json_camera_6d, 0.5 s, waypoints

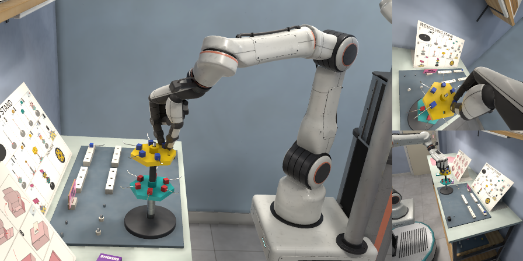R -81 26 1100, -9 90 42, -69 -36 62, 0, tips 21 51 177, 23 80 178, 9 64 90, -14 61 79, -31 59 72. Base. Camera 721, 9 -91 -40
{"arm": {"position": [-0.081, 0.026, 1.100], "rotation": [-0.714, 0.233, -0.660, -0.694, -0.362, 0.622], "gripper": 0.000, "thumb": [0.021, 0.051, 0.177], "index": [0.023, 0.080, 0.178], "middle": [0.009, 0.064, 0.090], "ring": [-0.014, 0.061, 0.079], "little": [-0.031, 0.059, 0.072]}, "base": [0.000, 0.000, 0.000]}

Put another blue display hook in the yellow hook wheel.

{"arm": {"position": [-0.090, 0.021, 1.106], "rotation": [-0.491, 0.312, -0.813, -0.864, -0.296, 0.408], "gripper": 0.000, "thumb": [0.022, 0.063, 0.174], "index": [0.024, 0.070, 0.174], "middle": [0.009, 0.064, 0.090], "ring": [-0.014, 0.061, 0.079], "little": [-0.031, 0.059, 0.072]}, "base": [0.000, 0.000, 0.000]}
